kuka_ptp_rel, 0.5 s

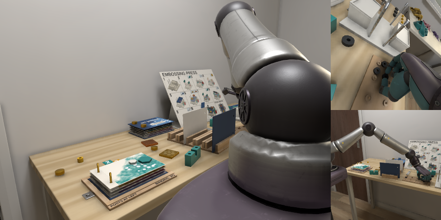R joints 49 63 -18 62 -18 31 60, 374 -624 6, 0 0 -100, -16 -99 0, 5, tips 18 31 106, 18 59 107, 6 44 72, -10 40 65, -21 39 59. Torso joints 627. Base. Camera -23 296 298, 71 -67 -21, -69 -72 -3

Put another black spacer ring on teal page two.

PTP_REL {A1 -3.82, A2 -7.65, A3 0.33, A4 8.75, A5 -5.23, A6 -1.44, A7 -2.11}
GRIP(0.9)
SET_thumb({thumb_x 0.0, thumb_y 0.9, thumb_z 0.2})
SET_index({index_x 0.1, index_y -1.3, index_z 0.0})
SET_middle({middle_x 0.1, middle_y 0.1, middle_z -2.8})
SET_ring({ring_x 0.0, ring_y 0.5, ring_z -1.5})
SET_little({little_x -0.3, little_y 0.6, little_z -2.7})
